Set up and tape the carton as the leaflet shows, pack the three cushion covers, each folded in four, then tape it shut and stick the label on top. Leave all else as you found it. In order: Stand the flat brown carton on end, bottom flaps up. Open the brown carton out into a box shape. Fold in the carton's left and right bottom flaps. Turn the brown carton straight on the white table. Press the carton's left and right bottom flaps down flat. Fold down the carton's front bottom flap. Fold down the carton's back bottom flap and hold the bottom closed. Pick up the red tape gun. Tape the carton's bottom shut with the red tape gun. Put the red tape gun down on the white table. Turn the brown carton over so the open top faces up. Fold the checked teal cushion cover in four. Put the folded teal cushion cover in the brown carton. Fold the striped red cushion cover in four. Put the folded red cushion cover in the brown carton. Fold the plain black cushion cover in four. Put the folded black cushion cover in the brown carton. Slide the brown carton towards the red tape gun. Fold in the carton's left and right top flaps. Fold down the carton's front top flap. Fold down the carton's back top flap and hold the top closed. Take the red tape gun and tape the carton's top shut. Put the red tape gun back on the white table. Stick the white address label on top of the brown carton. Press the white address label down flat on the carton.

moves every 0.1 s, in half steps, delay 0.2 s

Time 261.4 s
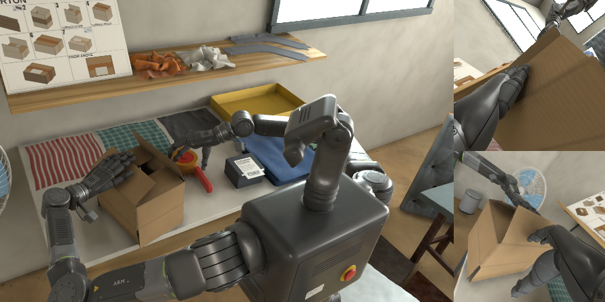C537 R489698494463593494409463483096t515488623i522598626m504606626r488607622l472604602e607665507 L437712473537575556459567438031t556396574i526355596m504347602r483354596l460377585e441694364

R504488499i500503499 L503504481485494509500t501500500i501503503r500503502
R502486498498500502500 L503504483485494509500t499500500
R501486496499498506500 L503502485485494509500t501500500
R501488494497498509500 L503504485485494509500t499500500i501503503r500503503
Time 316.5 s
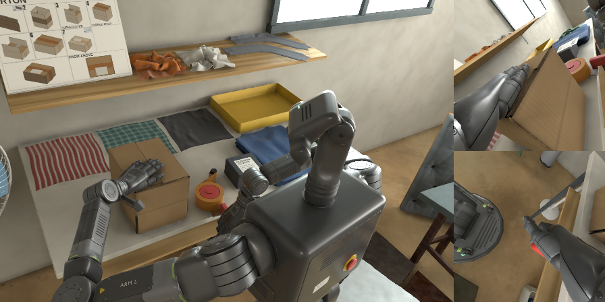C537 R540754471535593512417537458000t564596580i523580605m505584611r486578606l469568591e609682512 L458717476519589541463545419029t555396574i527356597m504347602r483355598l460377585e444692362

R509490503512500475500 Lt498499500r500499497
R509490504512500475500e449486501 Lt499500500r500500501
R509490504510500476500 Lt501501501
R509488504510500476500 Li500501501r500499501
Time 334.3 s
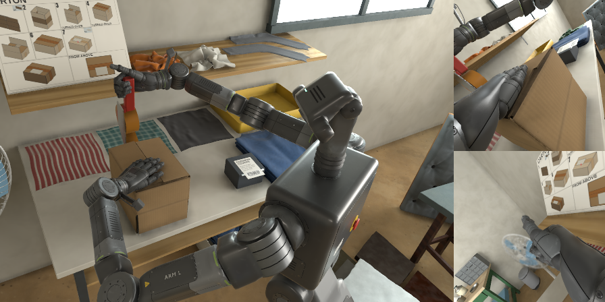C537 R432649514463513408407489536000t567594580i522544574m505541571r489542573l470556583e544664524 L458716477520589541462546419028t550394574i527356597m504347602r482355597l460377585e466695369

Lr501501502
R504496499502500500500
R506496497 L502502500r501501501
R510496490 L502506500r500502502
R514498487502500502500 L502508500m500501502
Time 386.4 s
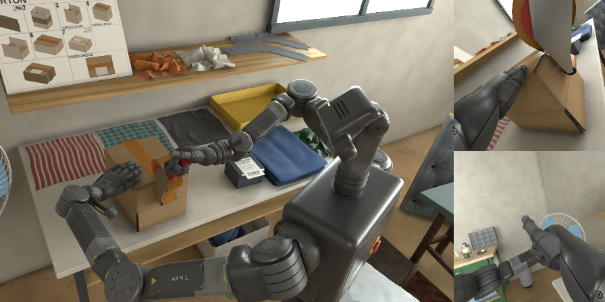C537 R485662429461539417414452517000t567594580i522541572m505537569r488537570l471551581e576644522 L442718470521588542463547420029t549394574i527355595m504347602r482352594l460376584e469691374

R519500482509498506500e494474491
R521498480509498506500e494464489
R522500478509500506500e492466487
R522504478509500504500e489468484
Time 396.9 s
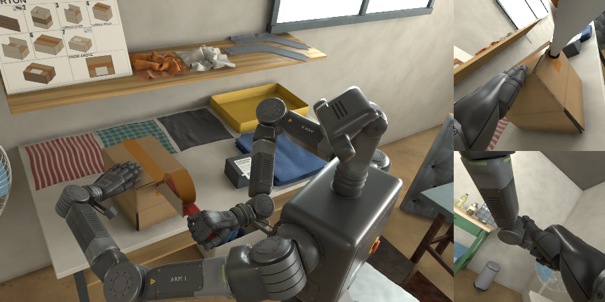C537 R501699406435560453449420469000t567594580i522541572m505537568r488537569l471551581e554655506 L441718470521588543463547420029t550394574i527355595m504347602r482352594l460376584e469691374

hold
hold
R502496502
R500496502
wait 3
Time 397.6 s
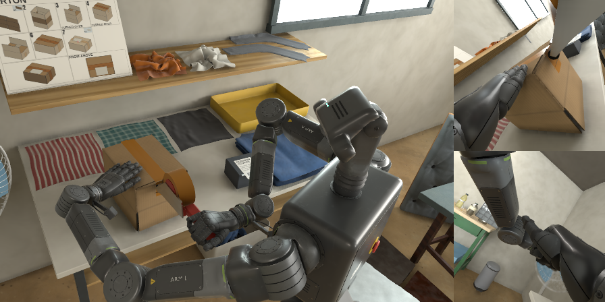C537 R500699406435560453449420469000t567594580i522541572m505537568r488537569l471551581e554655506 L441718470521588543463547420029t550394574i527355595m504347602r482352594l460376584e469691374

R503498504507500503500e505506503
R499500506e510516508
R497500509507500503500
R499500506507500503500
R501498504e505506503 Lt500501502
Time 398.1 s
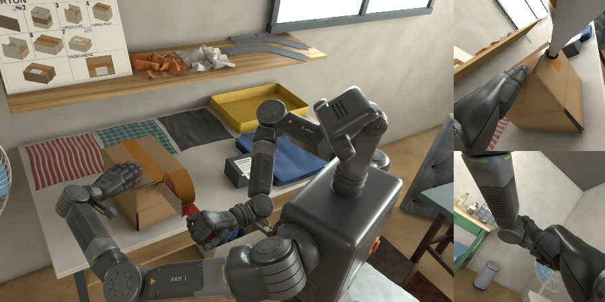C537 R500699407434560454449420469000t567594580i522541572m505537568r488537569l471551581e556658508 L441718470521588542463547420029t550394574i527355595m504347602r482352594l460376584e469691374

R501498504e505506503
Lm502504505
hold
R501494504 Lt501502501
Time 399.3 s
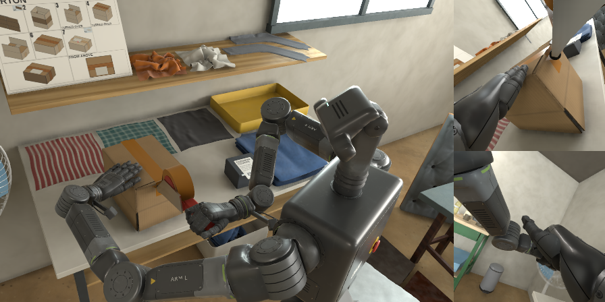C537 R500689407440560446441422479000t567594580i522541572m505537568r488537569l471551581e559654511 L441718470521588543463547420029t550395574i527355595m505347602r482352594l460376584e469691374

R489452518486500488500e521474516 Lt500501501
R488452523486500488500e523474516 Lt500501501m501504504
R486454525486500490500e523472516
R486456525486500490500e521464513 Lt499500501
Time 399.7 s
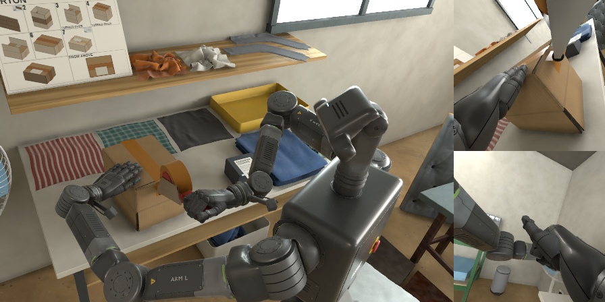C537 R498681409445557439435425488000t567594580i522541572m505537568r488537569l471551581e563651514 L441718470521588543463547420029t550394574i527355595m505347602r482352594l460376584e469691374

R484456525488500488500e520452509
R485456527488500488500e522450508
R485456527486500488500e521454506
R485462527486500488500e519456503 Lt500501501
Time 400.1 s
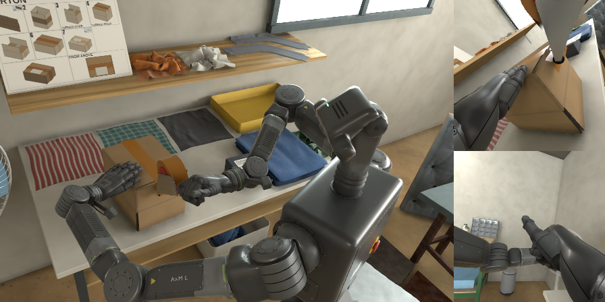C537 R495672414451554431428431498000t567594580i522541572m505537568r488537569l471551581e567646517 L442718470521588543463547420029t550394574i527355595m504346602r482352594l460376584e469691374

R483462530486502490500e519460503
R481464532488502488500e519470503
R480464534488500488500e519472503
R478464536486500488500e519476505
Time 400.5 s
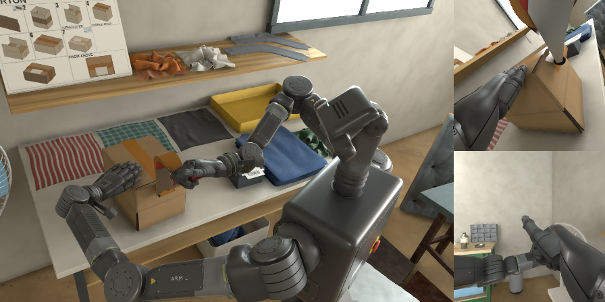C537 R491664420456548424421439507000t567594580i522541572m505537568r488537569l471551581e572639519 L442718470521588543463547420029t549394574i527355595m504347602r482352594l460376584e469691374

R478468536486500488500e515486503 Lt500500502
R477468539486500488500e515490505 Lm500504505
R475470539486500488500e513494506
R475470539486500488500e509500504 Lt499501501
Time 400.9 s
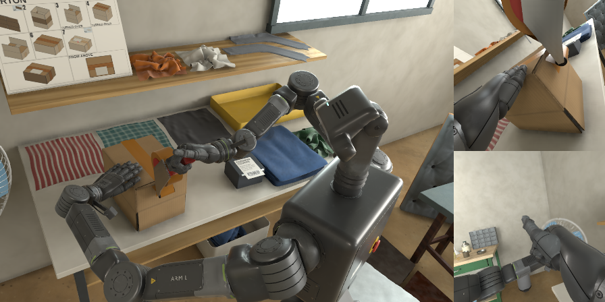C537 R486657427460541418416448515000t567594580i522541572m505537568r488537569l471551581e575636520 L441718470521588543463547420029t549394574i527355595m505347602r482352594l460376584e469691374

R475476541486500488500e507506505 Lt502502502
R475474541486502490500e507510507 Lt501502502m501504504
R480480534490502492500e505510505 Lt503502502
R486484525493500493500e500504500 Lt503502502
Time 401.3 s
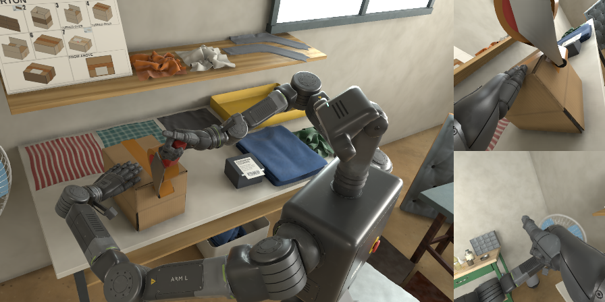C537 R480651435464533413411459521000t567594580i522541572m505537568r488537569l471551581e578637522 L441718470521588543462547420029t550394574i527355595m504347602r482352594l460376584e469691373

R494492513
Lt504503501
hold
Lt504503501
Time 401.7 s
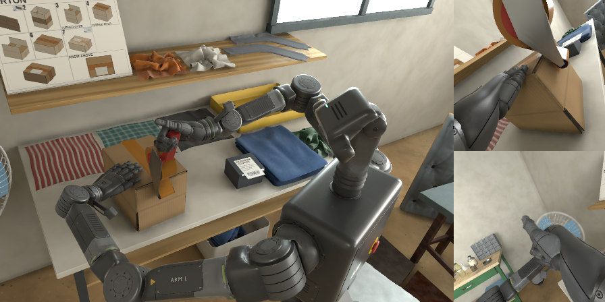C537 R476648440466528410409467525000t567594580i522541572m505537568r488537569l471551581e578640523 L441718470521588543463547420029t552395575i527355595m505347602r482352594l460376584e469691373

hold
Lt505502502
Lt506503502
Lt502501501
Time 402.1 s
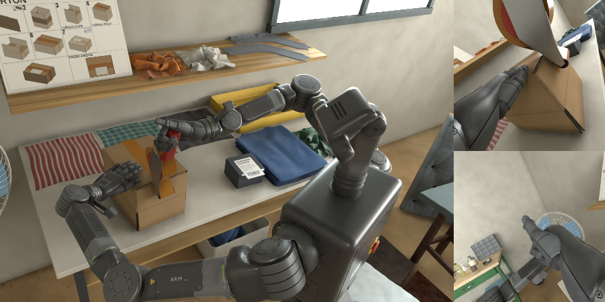C537 R476648440465528410409467525000t567594580i522541572m505537568r488537569l471551581e578640523 L441718470521588542463547420030t553396574i527355595m505347602r482352594l460376584e468691373

Lt498500501m499503504
Lt497499501
Lt496499501
Lt498500501m500502503
R501498504 Lt500501501
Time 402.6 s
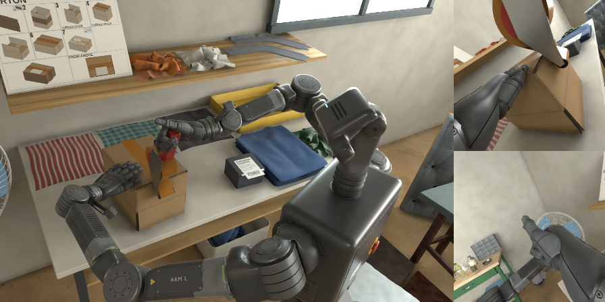C537 R476648440465528410409467525000t567594580i522541572m505537568r488537569l471551581e578640523 L442718470521588542462547420029t552395574i527355595m504346602r482352594l460376584e469691373

R497502509502500500500
R501504506e500500500 Lt499501501m501503503
R508502497504500501500e500492498 Lt498500501
R512498488507500503500e499478494
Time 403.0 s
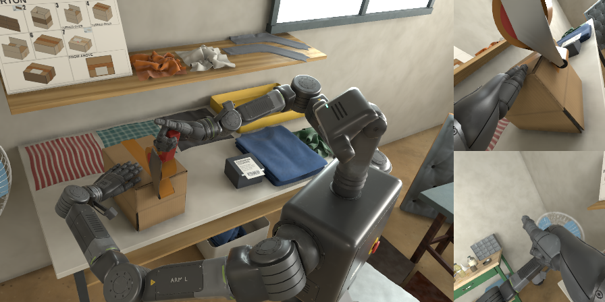C537 R476648441465528410409467525000t567594580i522541572m505537568r488537569l471551581e578641523 L442718470521588543462547420029t551395574i527355595m504346602r482352594l460376584e469691373

R515500483509500503500e499478494
R515498483e499474492 Lt498500502m501504503
R516498485507498503500e499474492
R514500485507498505500e499474492 Lm501504504
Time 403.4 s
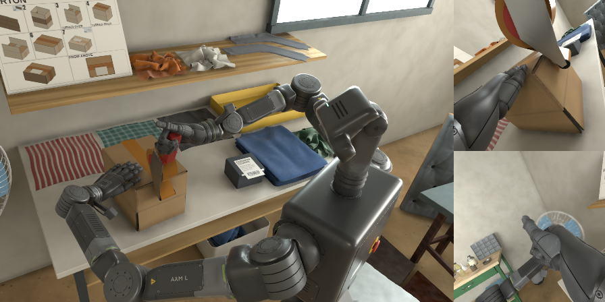C537 R478649438465529411409466525000t567594580i522541572m505537568r488537569l471551581e578638522 L442718470521588543462547420029t550394574i527355595m504346601r482352594l460376584e469691373

R514498485507500505500e499476492 Lt500502502m501505505
R513498483507500503500e499476492 Lt501502502
R514498485507500503500e501472492
R516500485509500504500 Lt500501502
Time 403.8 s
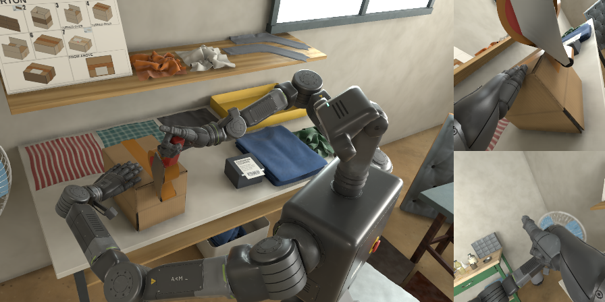C537 R480650435465530411410464523000t567594580i522541572m505537568r488537569l471551581e578635521 L442718470521588543462547420029t550394574i527355595m504347601r482352594l460376584e469691373

R515498483509500504500 Lt499500501
R513498483509500504500 Lm500504505
R514498485509500504500
R510498490509500504500
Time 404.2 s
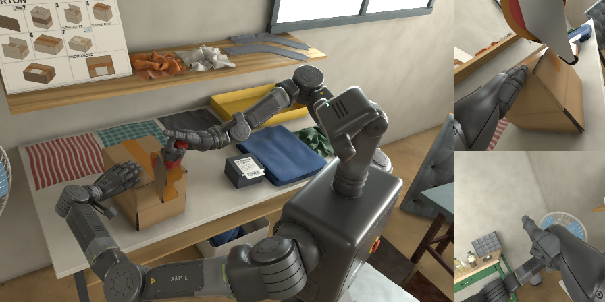C537 R482650432464532412411461522000t567594580i522541572m505537568r488537569l471551581e577629519 L442718470521588543462547420029t550395575i527355595m505347602r482352594l460376584e469691374

R507496495 Lm500504505
hold
Lm500503504
Lt500501501
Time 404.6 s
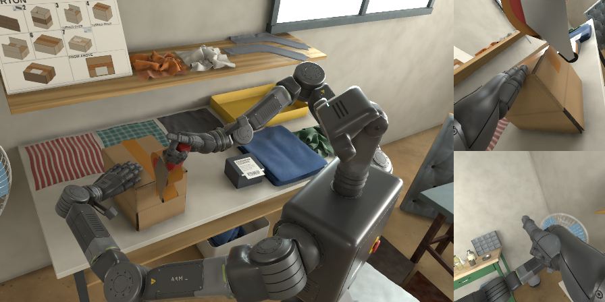C537 R484651429464534413411459521000t567594580i522541572m505537568r488537569l471551581e577628518 L442718470521588543462547420029t550394574i527355595m504347602r482352594l460376584e469691373

Re499490494
Re499472486
Re500452476
R504496499e498440466 Lt500500501
Re497438462 Lt499500501m500503503
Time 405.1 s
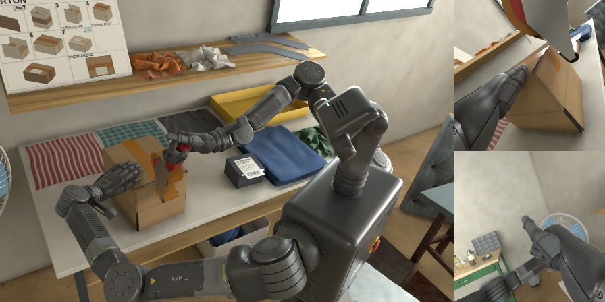C537 R484651430464534413411459521000t567594580i522541572m505537568r488537569l471551581e577626517 L442718470521588543462547420029t549394574i527355595m505346602r482352594l460376584e469691373

Re498438458
R510496498506498501500e501444459
R527498491510496500500e511458474
R547500481516492501500e522468488 Lt500501502
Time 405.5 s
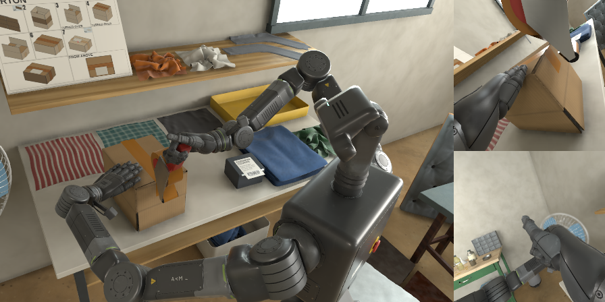C537 R484651429464534413411459521000t567594580i522541572m505537568r488537569l471551581e577611509 L442718470521588543462547420029t549394574i527355595m504346602r482352594l460376584e469691373

R569504475523486502500e533468492
R581508473527482501500e539466491
R585514474531482501500e542470494 Lt500501502
R581520485533482500500e543482504 Lm500504504
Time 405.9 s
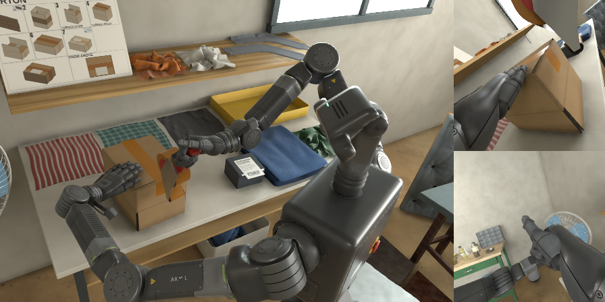C537 R495652425470543415410457510000t567594580i522541572m505537568r488537569l471551581e583605507 L442718470521588543462547420029t550394574i527355595m504346602r482352594l460376584e469691373

R571526499534480498500e543496515 Lt501502502
R561536511534480496500e539510523 Lt502502502
R553542515534482496500e530526531 Lt503502502
R547548514533482494500e519540537 Lm501503503
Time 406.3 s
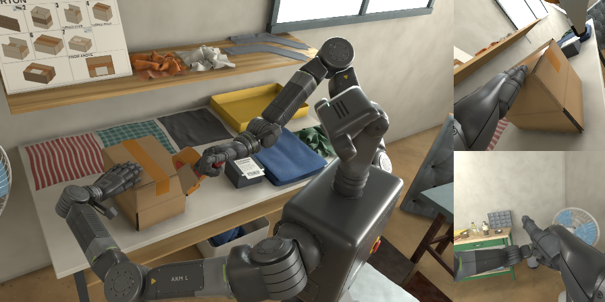C537 R511658423482560422410459489000t567594580i522541572m505537568r488537569l471551581e592604510 L442718470521588543462547420029t550395575i527355595m504347602r482352594l460376584e469691374

R545554510533484494500e507562550 Lt502502501
R539556513532486496500e502592557 Lt501501501m500503504
R541562515534486496500e498582543 Lt502502501m500504504
R545568514535484492500e495536517 Lt502501501m500503504
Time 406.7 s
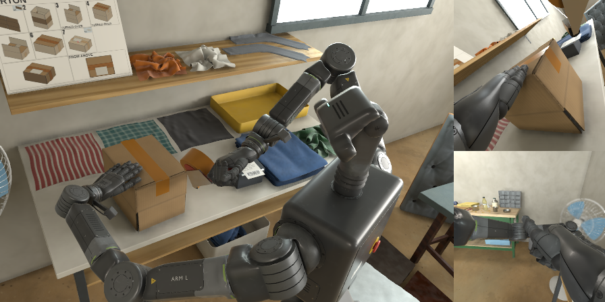C537 R520669426494574433410467472000t566594580i522541572m505537568r488537569l471551581e594612517 L442718470521588543463547420029t551395575i527355595m505347602r482352594l460376584e469691374

R543572515535486492500e491498496 Lt501501501
R543574515535488492500e488480488 Lt500500501
R540572517535490490500e480472481
R539570523536492487500e476472478 Lm499503503
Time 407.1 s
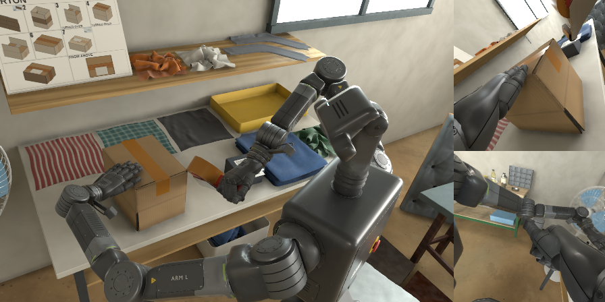C537 R531687430507588453412483455000t566594580i522541572m505537568r488537569l471551582e592623523 L442718470521588543463547420029t551395574i527355595m505346602r482352594l460376584e469691374

R534570530536494487500e474478480 Lt499500501
R529570537536494487500l500498498e470484481 Lt500501501
R524568542534494486500e469490483 Lt501502501
R519568547534496486500e464496482
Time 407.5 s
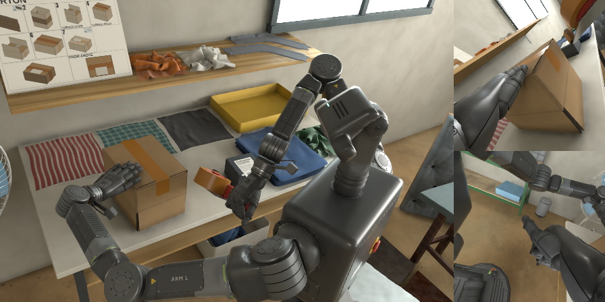C537 R538701435517594472414501449000t566595580i522541572m505537568r488537569l471551582e588620520 L442718470521588543462547420029t551394574i527355595m504346602r482352594l460376584e469691374

R515568550534496486500e460498479 Lt500501501
R512566553534494488500e467520496 Lm500504504
R508564555534494488500e476552514
R506564558532496486500r500501495e479562516 Lt500500502
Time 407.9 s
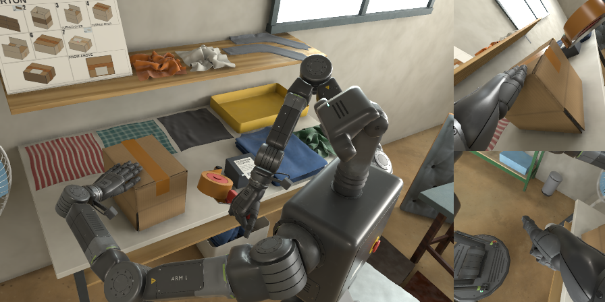C537 R543719447532595496418525449000t566595580i522541571m505537568r488537569l470551582e579623517 L442718470521588542462547420029t549395574i527355595m505346602r482352594l460376584e469691374

R504566558532496486500e478558512
R502564558532496488500e479562508
R497562562530496488500e485560507 Lt501502502e500496500
R493554560529498491500e487554504 Lt500502501
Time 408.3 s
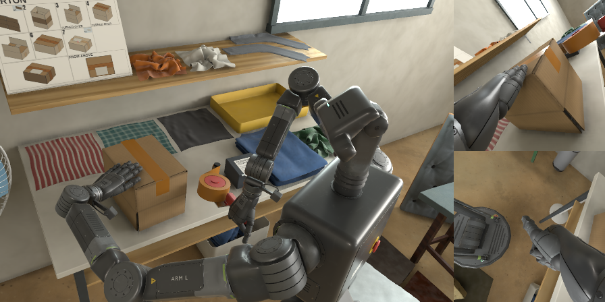C537 R545734460543589517424546453000t566594580i522540571m505537568r488537569l470551582e575638520 L442718470521588543462547420029t551394574i527355595m504347602r482352594l460376584e469691373

R493544550525500493500e488540502 Lt502502502
R496528533518500497500i500500496e494532501 Lt500501501
R497510515e501514504 Lt500500501m500504504
R499500504 Lt499500501
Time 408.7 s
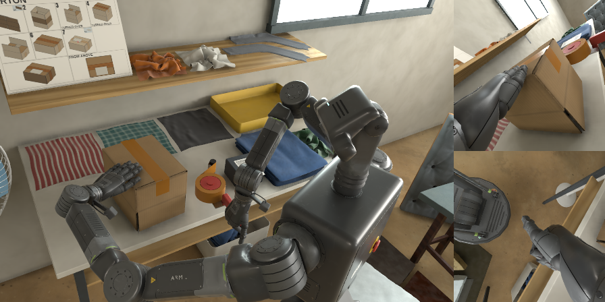C537 R544745472551580531430560461000t566594580i522540571m505537568r488537569l470551582e573648521 L442718470521588543462547420029t550395574i527355595m505347602r482352594l460376584e469690373

Lt499500501m500504505
R500494500
Lm500504505
Lt500501501
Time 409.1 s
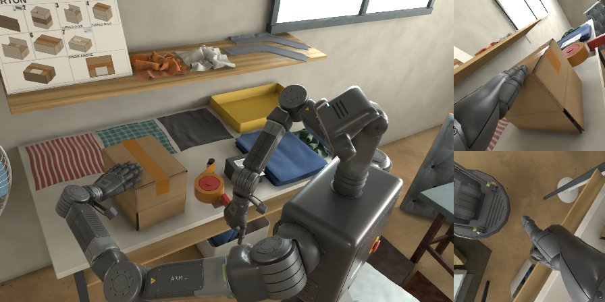C537 R544746473551579532430561462000t566594580i522540571m505537568r488537569l470551582e573649521 L442718470521588543462547420029t550394574i527355595m504347602r482352594l460376584e469691373

R498496500503500506500
hold
hold
R500510500
R500522500 Lt500500501
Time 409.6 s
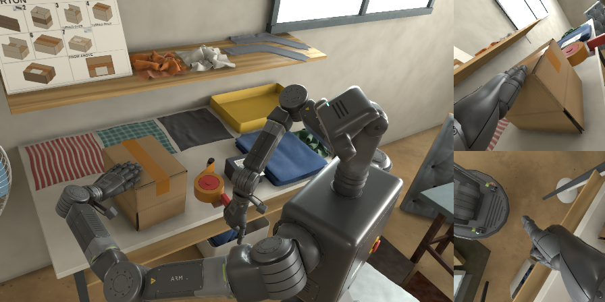C537 R544746473551580532430560462000t566594580i522540571m505537568r488537569l470551582e573649521 L442718470521588543462547420029t549394574i527355595m504347602r482352594l460376584e469691373

R502530500e498532500
R500528500e505544503 Lm501504504
R502528500e505538503 Lt500501501
R500526502e498524498 Lt500501502
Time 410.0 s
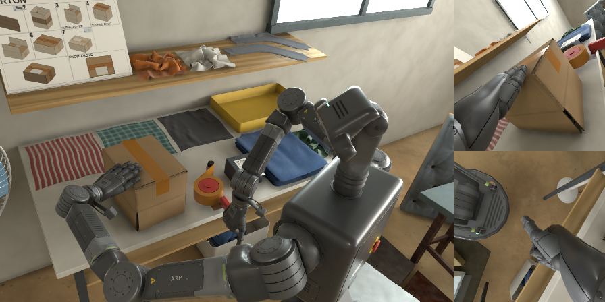C537 R544751473551580532430560462000t566594580i522540571m505537568r488537569l470551582e573655522 L442718470521588543462547420029t550394574i527355595m504347602r482352594l460376584e469690373

R500516500e498508500
Re498502498
Lt501502502
Lt502502501
